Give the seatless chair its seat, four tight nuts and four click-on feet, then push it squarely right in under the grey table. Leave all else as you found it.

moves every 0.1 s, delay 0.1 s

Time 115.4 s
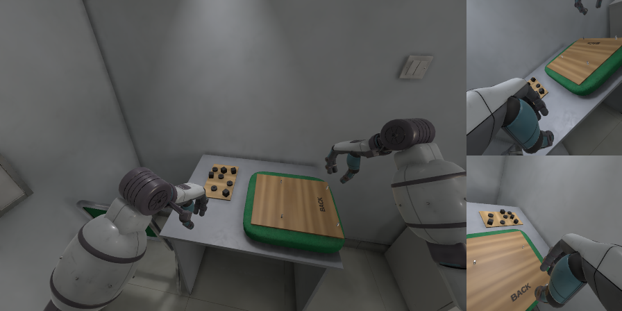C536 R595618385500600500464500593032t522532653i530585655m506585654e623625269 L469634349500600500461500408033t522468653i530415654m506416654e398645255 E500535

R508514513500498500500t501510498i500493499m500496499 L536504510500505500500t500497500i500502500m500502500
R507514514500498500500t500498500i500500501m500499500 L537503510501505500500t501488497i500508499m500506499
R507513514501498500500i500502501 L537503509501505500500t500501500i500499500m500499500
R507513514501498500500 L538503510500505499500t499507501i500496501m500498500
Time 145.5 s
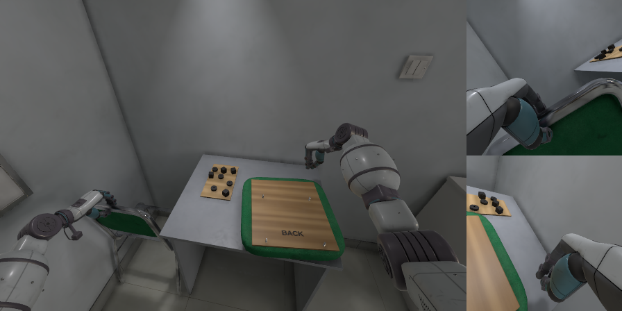C536 R593648436500600500454501589000t518550649i533564656m504565655e598609303 L362671389509587549484550415017t521462653i530425654m506426655e375639231 E500535

Rt504522492i498485493m501492496 Lt500499500i501500500m500502499
Rt506534485i497477488m502487493 Lt500494498i500503498m500504498
Rt505527488i497483491m502490495
Rt504516492i499489494m502493496 Li500504499
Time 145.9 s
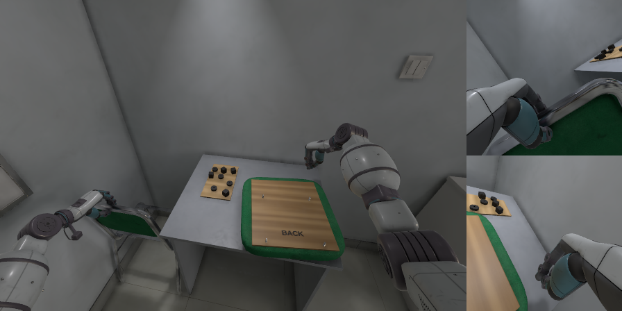C536 R593649436500600500454501589000t518557648i532558653m504563654e598609303 L362671389509587549484550415015t521461653i530426654m505426655e375639231 E500535

Rt506510496i505492497m502495498 Lm501504499
Rt504502498i504497499m501497498
Rt501495501i498506503m500499500 L500501500500499500500
Rt500489503i499509504m500501501 Lt500499500i500502499m500502499
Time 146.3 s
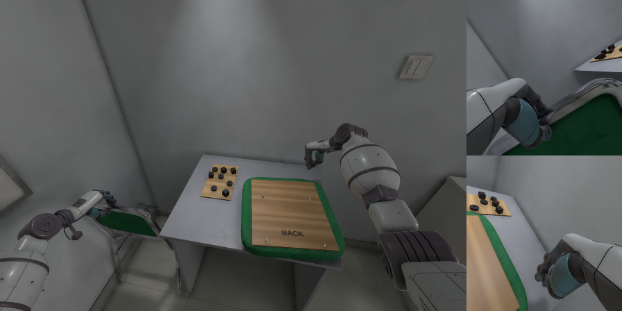C536 R593649436500600500454501589000t518558647i534557652m504564655e598609303 L362671389509587549484550415012t521459652i530426654m506426655e375639231 E500535

Rm500502501 L500501499500500500500t500501500i499500500m499500500
Li500499500m499500500
Rt501506499i499495498m500498499 Lt500501500m500499500
Rt504522492i498484493m501492496 Lt500502500i500499499
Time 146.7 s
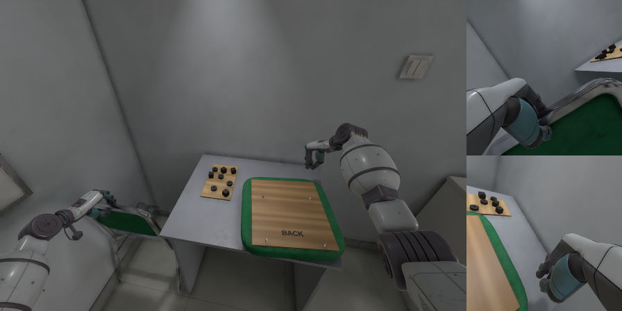C536 R593649435500600500454501589000t518548650i533566656m504566655e598609303 L362671389509586549484550415015t521459652i530425655m505424656e376639231 E500535

Rt506534484i497477487m502487492 Lt500503500m500499499
Rt505527487i497483490m502490494 Lt500503500i500498500m500498499
Rt504517492i499489494m501493496 Lt500501500i500498500
Rt506509496i505491497m501495498 Lm500499499
